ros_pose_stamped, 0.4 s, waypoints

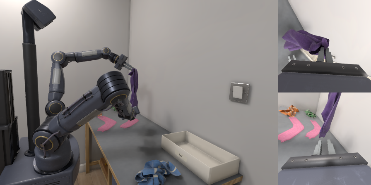R 515 21 945, 53 80 -28, 82 -40 42, 18. L 571 173 1232, 76 -44 -47, 41 -23 88, 5. Base. Camera 94 -906 1231, 44 89 -14, 90 -44 4
right_pose: {position: {x: 0.5153, y: 0.0211, z: 0.9447}, orientation: {x: -0.605, y: -0.524, z: -0.578, w: 0.158}}
right_gripper: {position: 0.0179}
left_pose: {position: {x: 0.5705, y: 0.1732, z: 1.2322}, orientation: {x: 0.743, y: 0.429, z: 0.257, w: 0.446}}
left_gripper: {position: 0.0048}
base: {forward: 0.0000, left: 0.0000, turn_left: 0.000}

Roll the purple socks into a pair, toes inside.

right_pose: {position: {x: 0.4954, y: 0.0283, z: 0.9361}, orientation: {x: -0.725, y: -0.372, z: -0.494, w: 0.302}}
left_pose: {position: {x: 0.5704, y: 0.1733, z: 1.2324}, orientation: {x: 0.742, y: 0.429, z: 0.257, w: 0.447}}
left_gripper: {position: 0.0004}
